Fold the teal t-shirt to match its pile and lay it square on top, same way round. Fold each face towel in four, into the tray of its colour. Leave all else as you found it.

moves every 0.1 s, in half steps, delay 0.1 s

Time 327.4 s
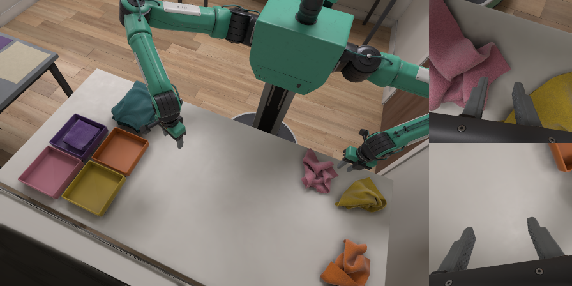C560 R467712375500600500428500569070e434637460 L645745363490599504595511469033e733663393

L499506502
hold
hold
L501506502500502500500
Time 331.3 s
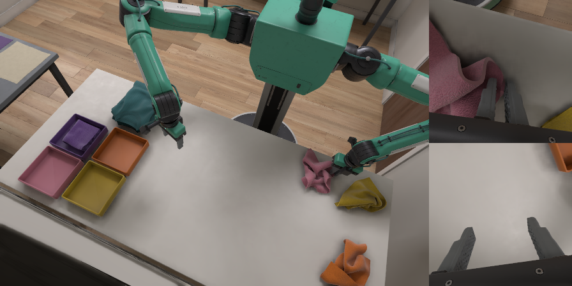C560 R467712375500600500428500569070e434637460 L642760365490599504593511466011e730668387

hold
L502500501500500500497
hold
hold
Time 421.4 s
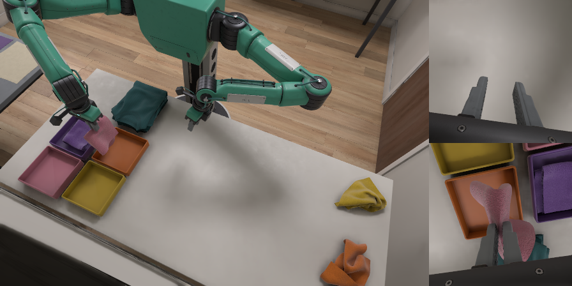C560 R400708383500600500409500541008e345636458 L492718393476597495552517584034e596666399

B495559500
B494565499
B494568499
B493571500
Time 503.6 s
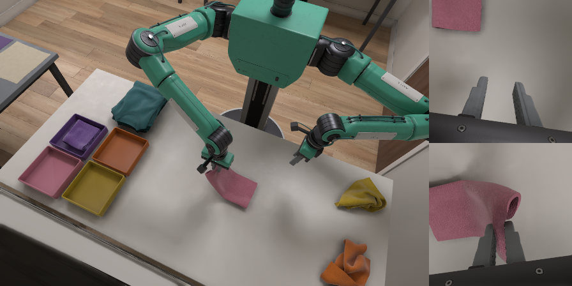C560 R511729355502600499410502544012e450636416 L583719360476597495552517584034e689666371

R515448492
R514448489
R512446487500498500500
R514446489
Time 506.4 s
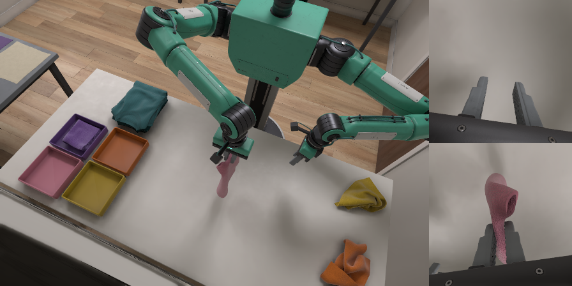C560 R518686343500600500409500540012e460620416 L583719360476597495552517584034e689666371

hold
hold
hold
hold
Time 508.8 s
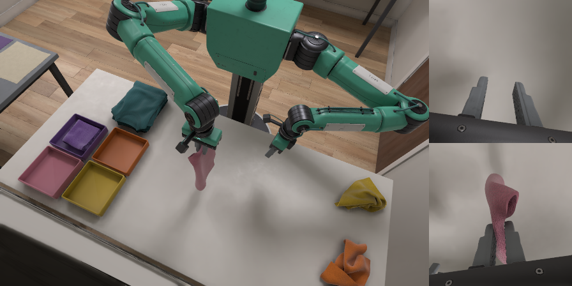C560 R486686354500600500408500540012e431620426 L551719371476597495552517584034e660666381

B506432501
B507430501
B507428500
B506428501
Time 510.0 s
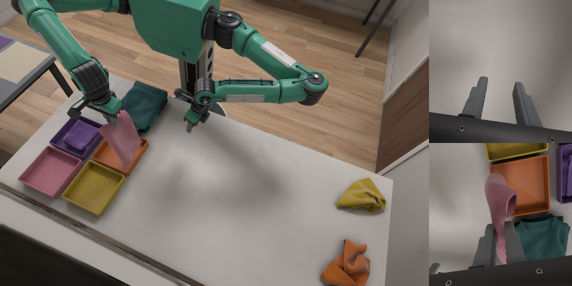C560 R414686378500600500408501540012e356620451 L480718395476597495551517584034e586666407

B502476500
B501486500
hold
hold
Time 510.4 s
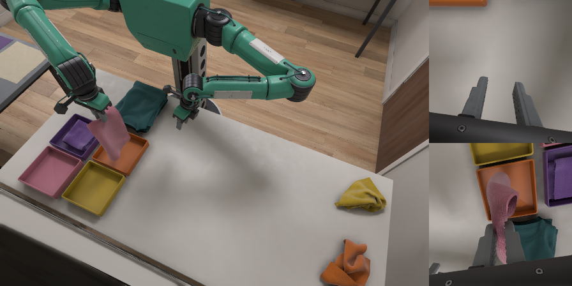C560 R408686381500600500408501540012e350620453 L473718397476597495551517584034e579666409

hold
hold
hold
hold
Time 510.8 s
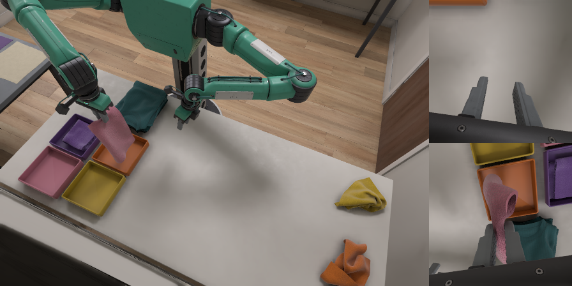C560 R408686380500600500408500540012e350620453 L474719397476597495551517584034e579666409

hold
hold
hold
hold
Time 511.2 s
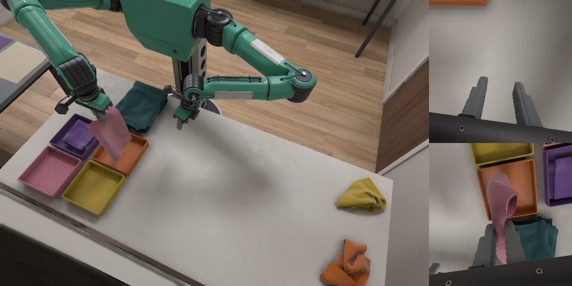C560 R409686380500600500408500540012e350620453 L474719397476597495551517584034e579666409

hold
hold
hold
hold
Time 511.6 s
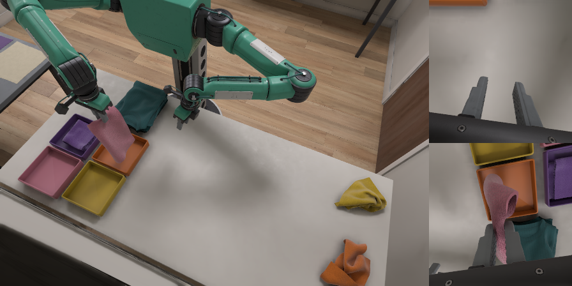C560 R408686380500600500408500540012e350620453 L474719397476597495551517584034e579666409

hold
hold
hold
hold
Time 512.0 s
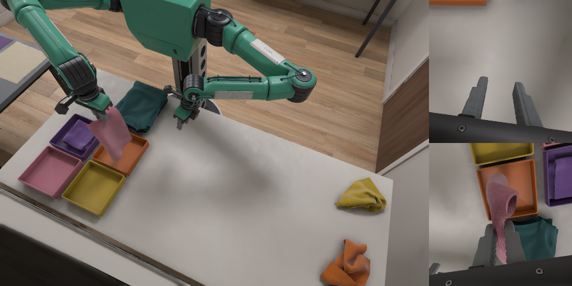C560 R408686380500600500408500540012e350620453 L474719397476597495551517584034e579666409

hold
hold
hold
hold
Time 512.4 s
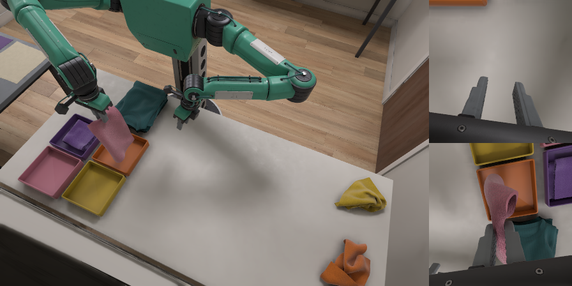C560 R408686380500600500408500540012e350620453 L474719397476597495551517584034e579666409

hold
hold
hold
hold
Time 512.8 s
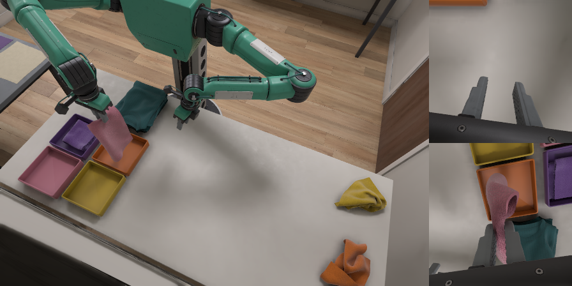C560 R408686380500600500408500540012e350620453 L474719397476597495551517584034e579666409

hold
hold
hold
hold
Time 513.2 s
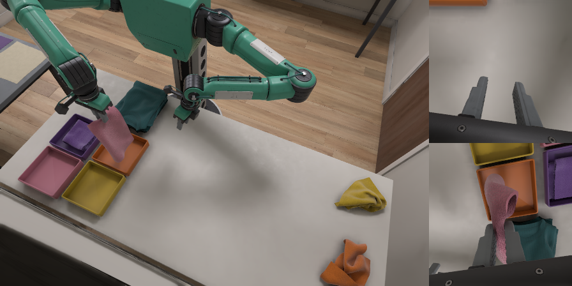C560 R408686380500600500408500540012e350620453 L474719397476597495551517584034e579666409

hold
R473498498
R450498493
R436500491
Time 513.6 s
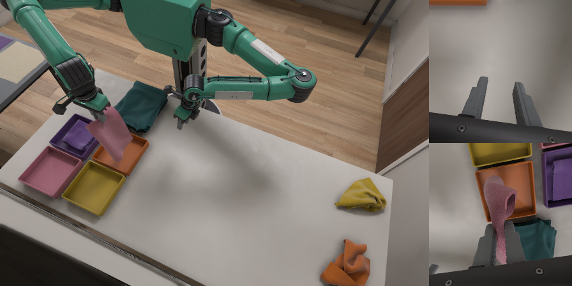C560 R404686379500600500408500540012e347621454 L474719397476597495551517584034e579666409

R435500493
R438498492
R438498492
R438498492
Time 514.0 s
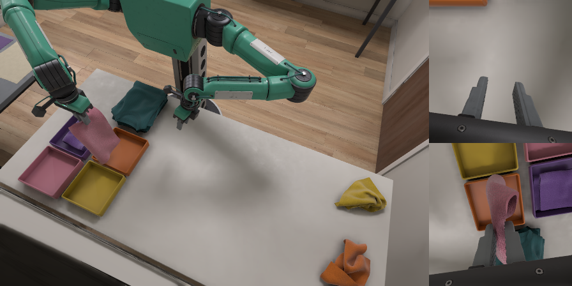C560 R389687377500600500408500540012e341623457 L474718397476597495551517584034e579666409

R438498492e483506509
R438498492
R438498492
R440500492
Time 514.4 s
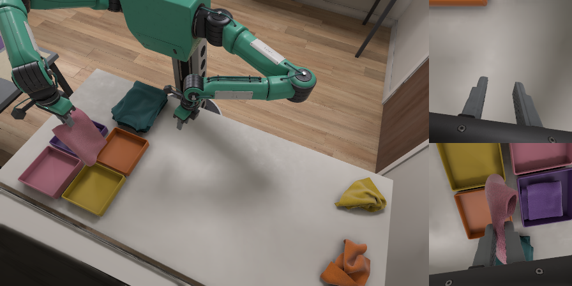C560 R377687375500600500408500540012e337624459 L474718397476597495551517584034e579666409

R440500492499502502500
R438498492
R438498492
R438498492
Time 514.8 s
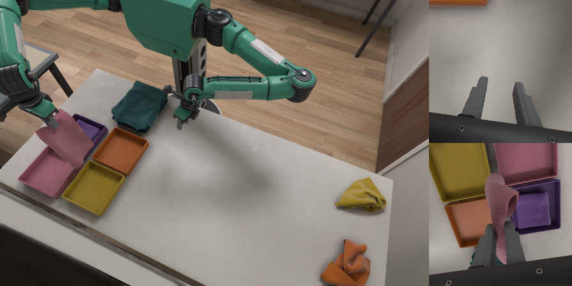C560 R365687372500600500409500540012e333627461 L474719397476597495551517584034e579666409

R438500492
R438500492e496510499
R440498492
R440496492
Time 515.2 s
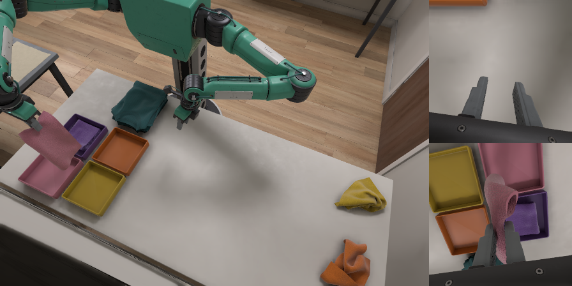C560 R352687370500600500409500540012e331629462 L474719397476597495551517584034e579666409

R438498492
R438500492
R440500492
R451502496
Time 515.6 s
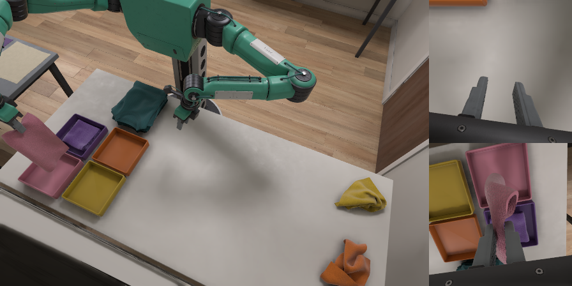C560 R337687367500600500409500540012e330632461 L474719397476597495551517584034e579666409

R465504500
R472506504
R474506505
R472506502
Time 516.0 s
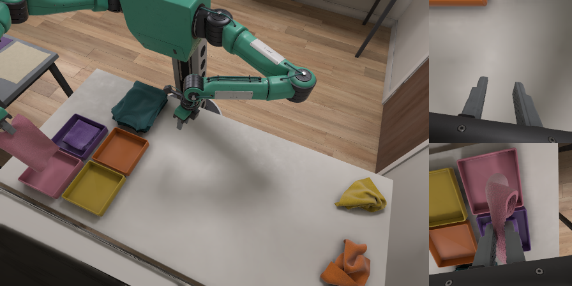C560 R332689367500600500409500540012e329634461 L474718397476597495551517584034e579666409

R473506500
R472504502
R476506503
R487514502
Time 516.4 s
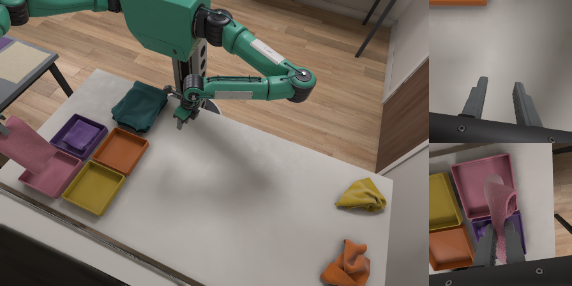C560 R326690367500600500409500540012e328635461 L474719397476597495551517584034e579666409

R500522500501500502500
R506524500
R506522500501500502500
R504514501
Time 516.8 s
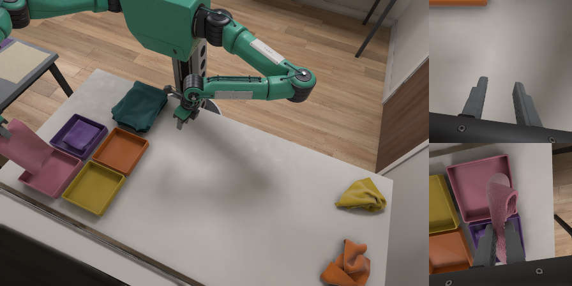C560 R327696366498600501409498540012e329638460 L474719397476597495551517584034e579666409

hold
hold
hold
hold
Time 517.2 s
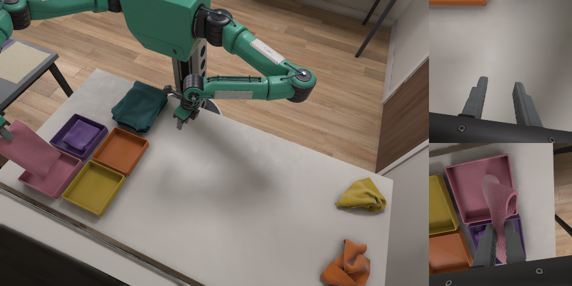C560 R327696366498600501409498540012e329638460 L474718397476597495551517584034e579666409

hold
R498496506
hold
hold
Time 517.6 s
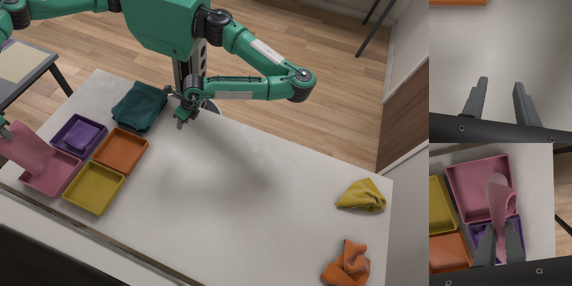C560 R327696367498600501409498541012e329638460 L474718397476597495551517584034e579666409

hold
hold
R504510501e509502492
R506522502501500502500
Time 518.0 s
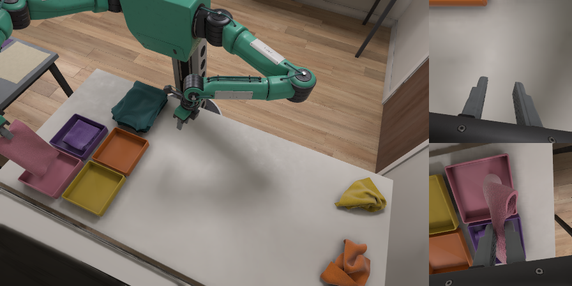C560 R327697366498600501409498541012e329638460 L474718397476597495551517584034e579666409

R506526500
R507524498501500504500
R516520496501500504500
R527516493502500507500
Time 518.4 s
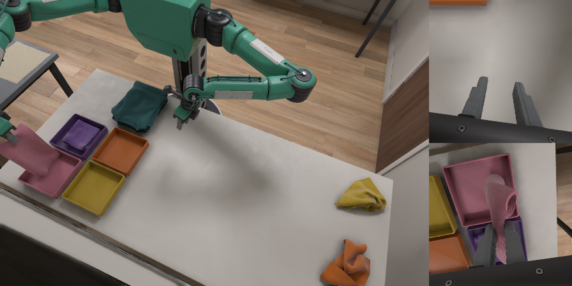C560 R329702365496600502409495540012e330639458 L474719397476597495551517584034e579666409

R533512489503500509500
R533510487503500509500
R531510488503500509500
R530512490503500509500
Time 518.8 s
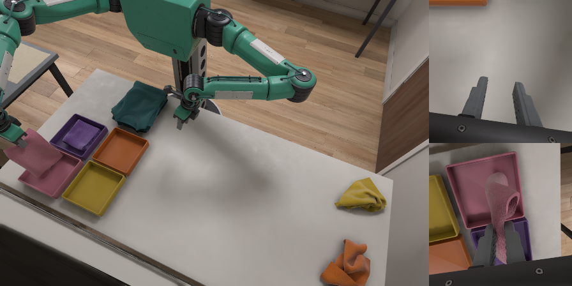C560 R337705362488599505409487540012e336640453 L474719397476597495551517584034e579666409

R532516491503500509500
R530518490503500509500
R530520490503500509500
R530520490504500507500
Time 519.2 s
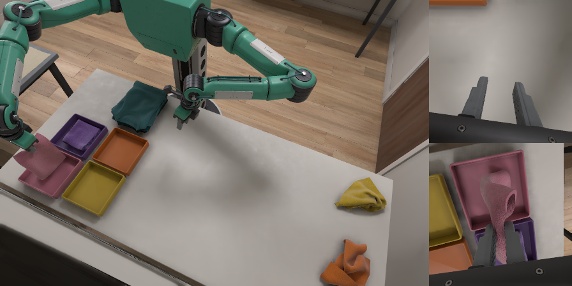C560 R344710359482598508410480540012e343642448 L474719397476597495551517584034e579666409

R530518490504500507500
R528518490503500509500
R528518491503500509500
R528520491502500509500
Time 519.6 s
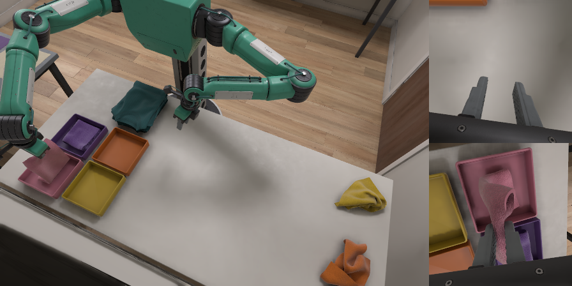C560 R349714357477597510412474539012e350645443 L474719397476597495551517584034e579666409

R528522491502500507500
R523524492503500505500
R523526494501500504500
R521524494501500504500
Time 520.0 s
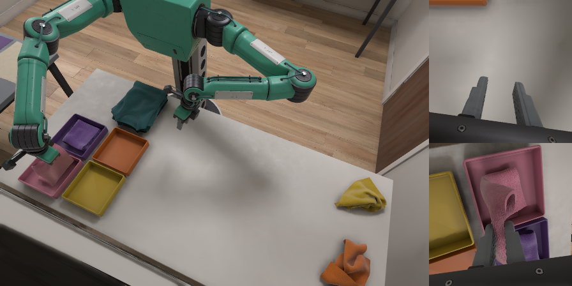C560 R355720354472595512413470539012e356649439 L474719397476597495551517584034e579666409

R523524494501500504500
R523526494501500504500
R523524494501500504500
R520524496503500505500
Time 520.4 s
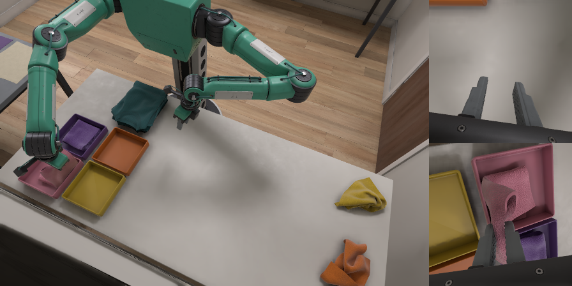C560 R359725352470594513414467538013e363654436 L474719397476597495551517584034e579666409

R518522495
R516520496
R513518498499500502500
R513518498
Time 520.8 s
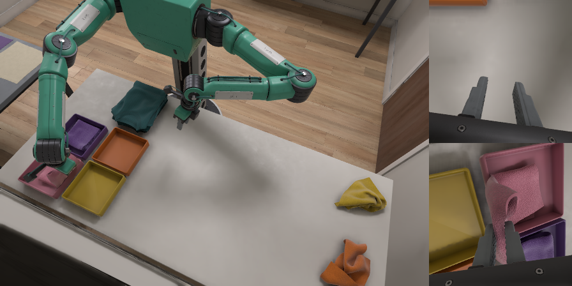C560 R363730351468594514414465538013e369659434 L474719397476597495551517584034e579666409

R513518498499500502500
R513518500
hold
R503502505
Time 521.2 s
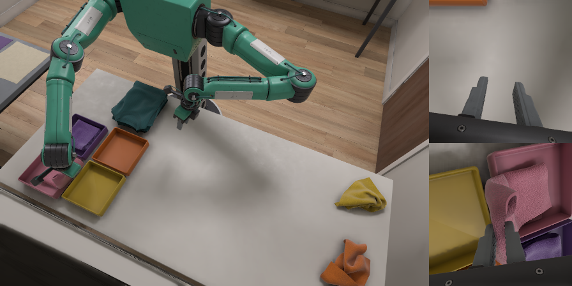C560 R365733349467593514415464538013e373663433 L474719397476597495551517584034e579666409

R498498506500500500500
hold
hold
R501498504
